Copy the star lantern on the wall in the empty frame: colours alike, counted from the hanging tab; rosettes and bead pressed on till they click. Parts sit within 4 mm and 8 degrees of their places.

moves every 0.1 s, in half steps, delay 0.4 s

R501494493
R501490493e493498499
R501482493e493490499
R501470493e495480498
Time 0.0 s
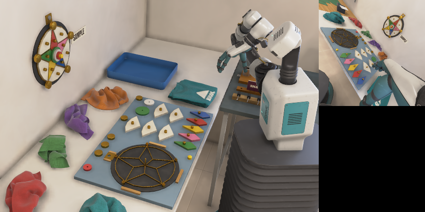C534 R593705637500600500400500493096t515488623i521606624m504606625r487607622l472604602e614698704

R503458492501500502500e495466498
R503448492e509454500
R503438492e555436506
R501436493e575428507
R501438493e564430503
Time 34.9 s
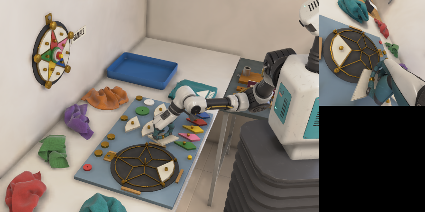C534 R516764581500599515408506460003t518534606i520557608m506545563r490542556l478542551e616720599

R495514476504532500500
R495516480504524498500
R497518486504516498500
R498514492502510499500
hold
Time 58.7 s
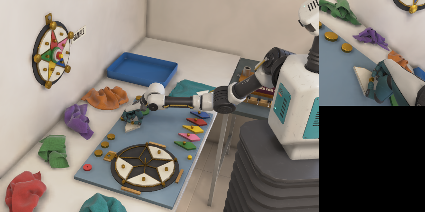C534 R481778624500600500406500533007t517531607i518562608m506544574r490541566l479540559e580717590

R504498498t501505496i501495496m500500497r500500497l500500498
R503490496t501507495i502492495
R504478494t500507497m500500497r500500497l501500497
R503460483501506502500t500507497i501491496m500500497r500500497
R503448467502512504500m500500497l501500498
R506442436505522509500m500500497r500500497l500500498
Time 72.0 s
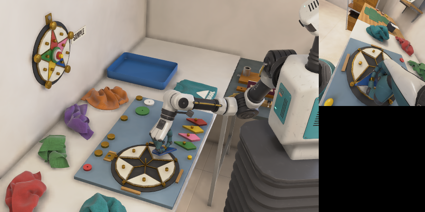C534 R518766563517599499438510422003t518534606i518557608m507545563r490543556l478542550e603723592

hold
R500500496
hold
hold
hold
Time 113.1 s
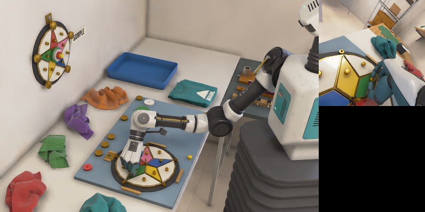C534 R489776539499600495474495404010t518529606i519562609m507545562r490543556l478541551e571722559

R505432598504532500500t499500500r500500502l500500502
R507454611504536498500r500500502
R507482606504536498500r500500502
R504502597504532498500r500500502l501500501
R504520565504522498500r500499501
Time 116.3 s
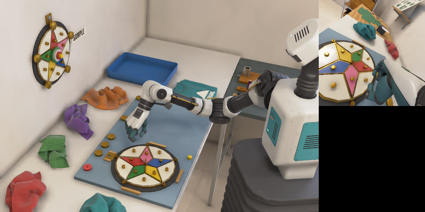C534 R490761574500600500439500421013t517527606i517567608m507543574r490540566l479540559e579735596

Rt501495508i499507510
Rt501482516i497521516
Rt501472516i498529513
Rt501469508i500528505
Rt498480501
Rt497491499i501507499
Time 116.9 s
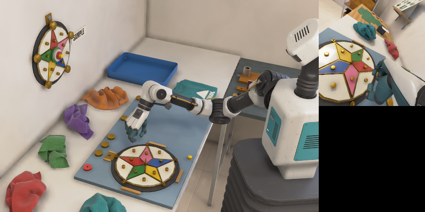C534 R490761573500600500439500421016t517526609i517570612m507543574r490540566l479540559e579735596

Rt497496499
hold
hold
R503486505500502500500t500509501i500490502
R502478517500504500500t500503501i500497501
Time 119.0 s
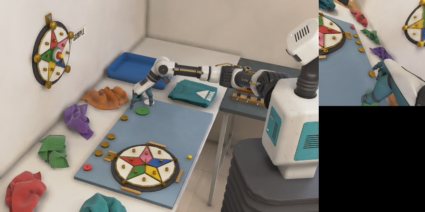C534 R491758638500600500406500467056t515499625i515596626m506543574r490540566l479539560e590707623

R503518501t500495499i500503499m500500501r499500501l500500501
R503504496r500500502
hold
hold
hold
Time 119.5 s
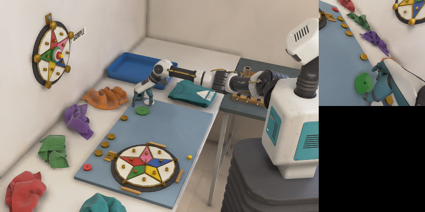C534 R491770655500600499402500481042t515508625i515587627m506543572r490540564l479539558e582712618

hold
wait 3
R505512493501502502500
R507526492
R505528493
R503518496
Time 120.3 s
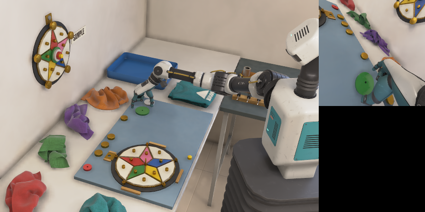C534 R491771655500600500402500481056t515498624i515595626m506543574r490540566l479539560e581713617

R503508496
R503502496
hold
hold
Rt500506500i500496500
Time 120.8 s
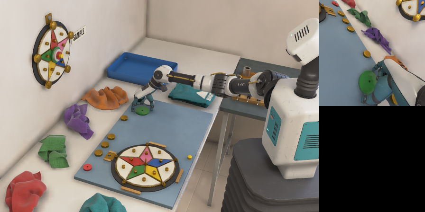C534 R492776654500600500402500482056t515498624i515595626m506543574r490540566l479539560e581715616

hold
Rt500506500i500496500
Rt500506500i500495500
Rt500506500
Rt500505500i500495500
Rt500505500i500495500
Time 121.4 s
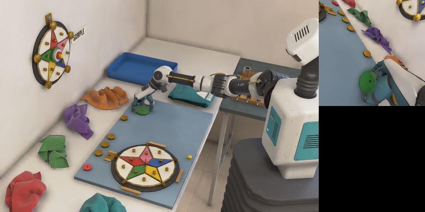C534 R492777654499600500402500482050t515503624i515592625m506543574r490540566l479539560e581715616

Rt500505500i501494500
Rt500502500i501497500
Rt500506500i501493501m500500498r500500499l500500498
Rt500509500i500491501m500500497r500500497
R503488496m500500497l501500497
R504478494i500490500m500500497r500500497
R503460480m500500497r500500497l501501497
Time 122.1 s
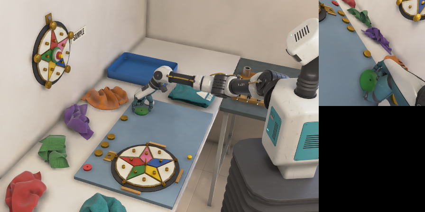C534 R492777654500600500402500482041t515510624i515588625m506543574r490540566l479539560e581715616

R506448463i501491500m500500497r500500497
R508440436t501509500m500500497r500500497l500500498
R509442411m500500497r500500497l500500498
R510450392
R510460383t500509499m500500497r500501498l500501498
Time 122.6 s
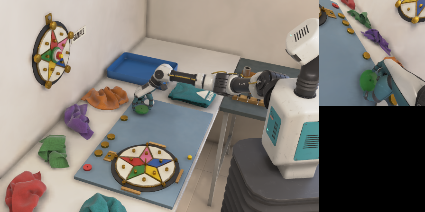C534 R492772652500600501402500482040t515510624i515587626m506543569r490540561l479540555e584714618

R509470381
R509474381
R509480381m500501499r499501499l500501499
R509482381
R508486379
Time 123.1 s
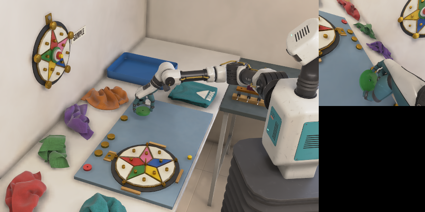C534 R494761629499600501402500482040t515510625i515587626m506543564r491541558l479541552e597704627

R507488380t501509500m500501499r500502499
R507492380
R508496382499498498500
R508498379
R508502379
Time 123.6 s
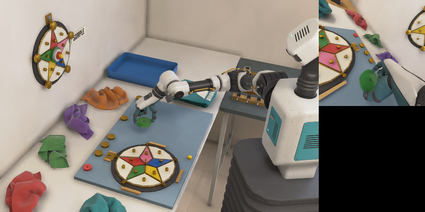C534 R496757601499600501402499482041t515510624i515587626m506544563r490542557l478542551e599712624

R508506379
R508510382
R509516397
R507518416
R506520445
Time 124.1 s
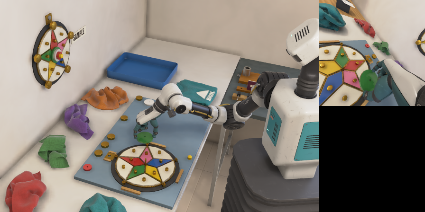C534 R498757573500600500402500482041t516510625i515587626m506545562r490543556l478542551e593741595

R503518467
R504512485
hold
hold
hold
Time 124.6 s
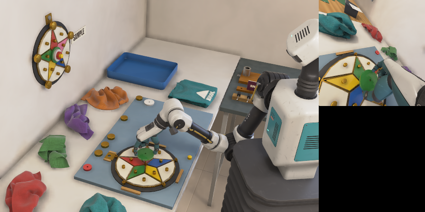C534 R499762553500600500402500481041t516510625i515587626m506545562r490543556l478542551e591754559

hold
hold
R500498500
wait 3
R504500498501502502500
R505500497
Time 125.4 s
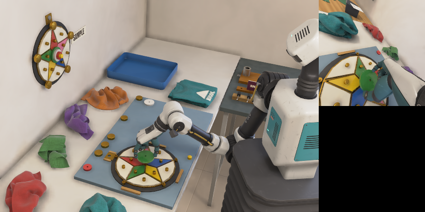C534 R500763552500600500402500481041t516510625i515587626m506545562r490543556l478542551e591754556

R505502497
R504500498
R502502499
R502502499
R501502497
R501502497
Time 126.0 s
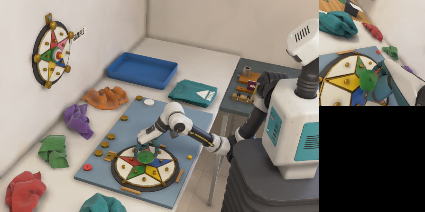C534 R500764552499600500402499482041t516510625i515587626m506545562r490543556l478542551e593755556

R501502497
R502502499
hold
hold
R501498497
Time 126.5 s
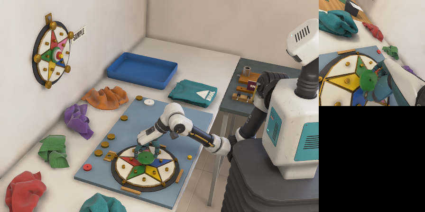C534 R500765552499600500402500482041t516510625i515587626m506545562r490543556l478542551e593755556

hold
hold
R502510499
R502522499498498501500
R502532499
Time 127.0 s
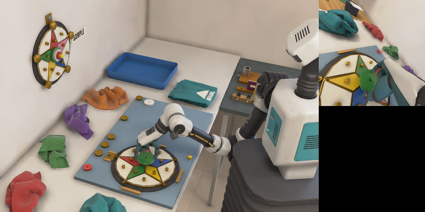C534 R500766552499600500402500482041t516510625i515587626m506545562r490543556l478542551e594755556

R501528497
R501520497
R503512496
hold
hold
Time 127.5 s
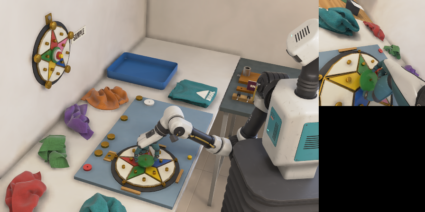C534 R500770552499600500402499481041t516510625i515587626m506545562r490543556l478542551e596755557

hold
Rt500507500i500494500
R502498499t500502500i500498500
R502496499t500499500i500501500
R502494499t500496500i500503500
Rt500495500i500505500
R499490498t500491500i500507500m500499505r500498503l501498502
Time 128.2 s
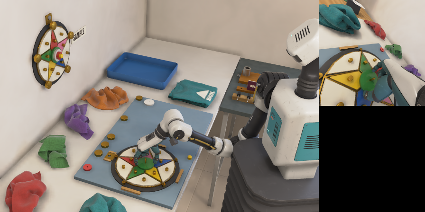C534 R500773552499600500402499481042t515510625i515588626m506545562r490543556l478542551e597755556

R500482500i500502500m500498507r500497504l501497503
R496474506m500499508r500499505l500498505
R490470530500504500500m500500506r500499503
R482468558502506499500m500500505l500500502
R473470592502510499500r500500502l501500502
R467476617500512500500i500501500r500500502
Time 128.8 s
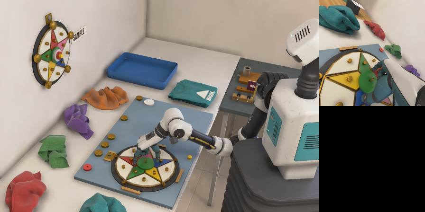C534 R500771552499600500402499482053t515501625i515594626m506543568r490541559l479539554e596755557

R467482631500514500500r500500502l500500502
R473484632500514500500r500500502l500500502
R477486632500514500500r500500502
R483488634501512502500r500500502
R488492636501514502500
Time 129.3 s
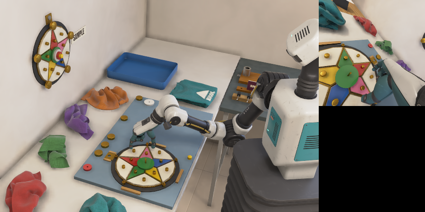C534 R494765571500600500401500488054t515500625i515594626m506543574r490540563l479539558e591750577

R494494635501514502500
R500496637500514500500
R504496637500514500500
R509498637500514500500
R514500634503514501500
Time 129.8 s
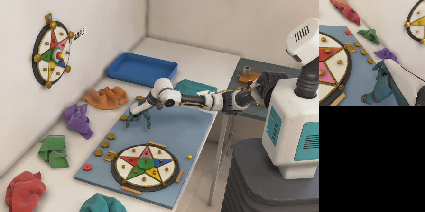C534 R489763604500600500400500499054t515500625i515594626m506543574r490540566l479539559e592731607

R520504633503514501500
R526506632502514499500
R532508634500514500500
R535512628500512500500
R534516613501510502500
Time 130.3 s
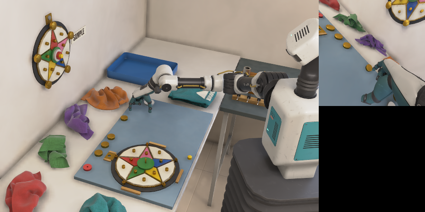C534 R490764638500600500401500511054t515500625i515594626m506543574r490540566l479539559e594714621

R531518588503508501500
R522520556502506499500
R515518530502504499500
R509512509
R505502502
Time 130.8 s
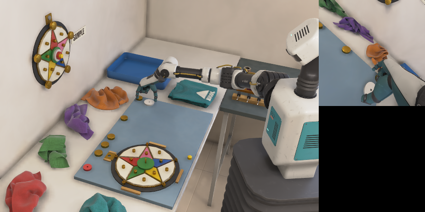C534 R497767668500600499402500521054t515500625i515594626m506543574r490540566l479539559e590708623

hold
hold
hold
hold
hold
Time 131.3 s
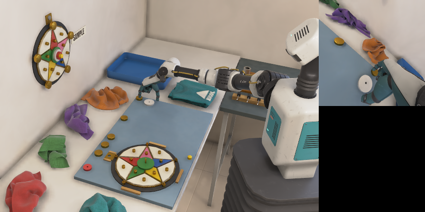C534 R499771675500600500403500523054t515500625i515594626m506543574r490540566l479539559e586710621

R504494496
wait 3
R506502495t500504500i500496500
R507510492500502500500
R505516493i500496500
R504516494t499504500i500496500
R502516495i500496500
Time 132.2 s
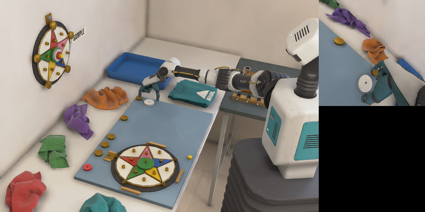C534 R499771675500600500403500523054t515500625i515594626m506543574r490540566l479539559e586710621

R503514496t500504500
R503506496501500502500t500502500
R504502498t500503500i500497500
R504498496t501507500i501492500m500500497r500500497l500500498
Rt500508500l501500497
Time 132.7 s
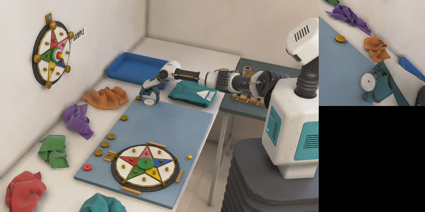C534 R500775674500600500403500524045t515506625i515587626m506543574r490540566l479539559e586712620

Rm500500497r500500497
Rt500502500i500499500m500500497r500500497l501501497
Rt500500499i500501500m500500497r500500497
Rt500507499i500493499m500500497r500501498
R503498496t500509499i500492499m500500497r500501498l500501498
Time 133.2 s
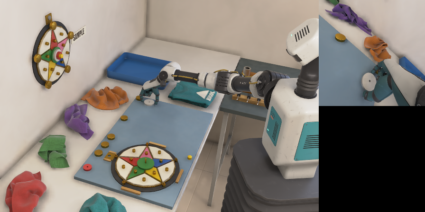C534 R500776674499600500403499524036t515511625i515581626m506543572r490540564l479539558e585713619

R503492496t500509499i500491499m500500497r500501497
R504484494i500490499m500500497l500500498
R499470485t500508499i501490499m500501498r499501498l500501498
R495456471500498500500m500501498r499501498
R485446447500494500500
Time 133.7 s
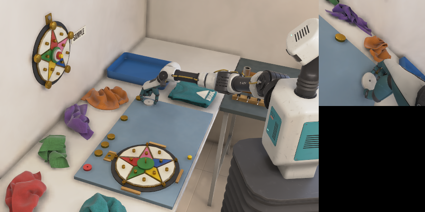C534 R500777674499600500403499524031t515515624i515579625m506543567r490541560l479540554e585713619

R478444421500492500500m500501499r500501499
R474450399500490500500
R472458391500490500500
R474466387499488498500
R476472387497488499500
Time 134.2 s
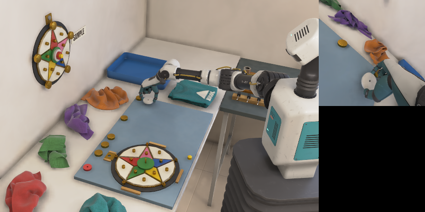C534 R498770670500600500403499522031t515515624i515578625m506544563r490542557l478542552e590710622

R480476385498488501500
R483480383500488500500
R488482383500488500500
R490484382500488500500
R494488382500488500500
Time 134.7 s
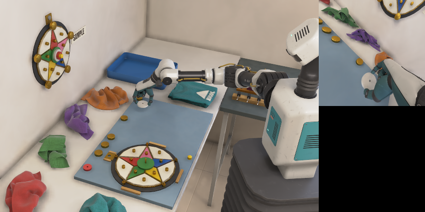C534 R492761644500600500401500513031t515515624i515578625m506545563r490543556l478542551e595707625

R497490383500488500500
R502492380499488498500
R505492381499488498500
R509494381500488500500
R515498383500488500500
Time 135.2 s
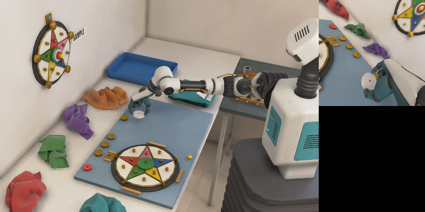C534 R489758617500600501400500504031t515515624i515578625m506545563r490543556l478542551e594719618

R519500383500488500500
R521502382500488500500
R524506383500490500500
R529510384499490498500
R529512393499490498500
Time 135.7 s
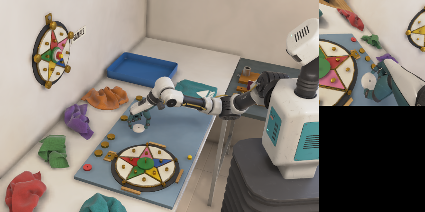C534 R490757589500600501400500494031t515515624i515578625m506545563r490543556l478542551e589737600

R526514410500490500500
R522516433
R517518458500496500500
R510514479
hold
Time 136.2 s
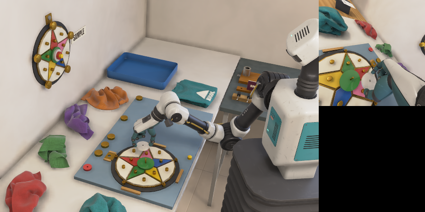C534 R496759561500600500401500485031t515515624i515578625m506545563r490543556l478542551e588751569

hold
hold
hold
hold
R499498498
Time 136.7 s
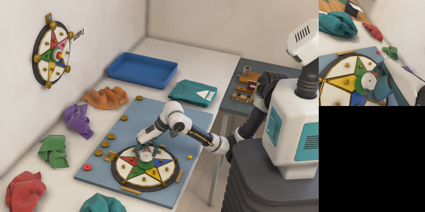C534 R500763552500600500402500482031t515515624i515578625m506545563r490543556l478542551e592754556

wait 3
R501500497
R502504499500498500500
R502506499
R502504499
R501502497
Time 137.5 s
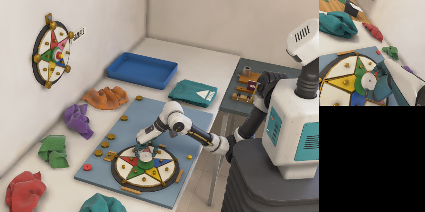C534 R499763552500600500402500482031t515515624i515578625m506545563r490543556l478542551e591754556

R503502496
R501502497
R501502497
hold
hold
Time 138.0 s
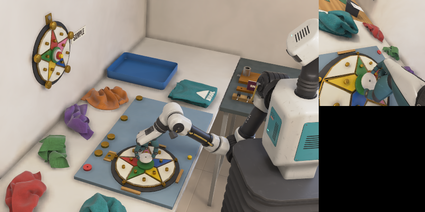C534 R499765552500600500402500481031t515515624i515578625m506545563r490543556l478542551e592754556

hold
R502514499500502500500
R502530499
R504530498
R501516497
hold
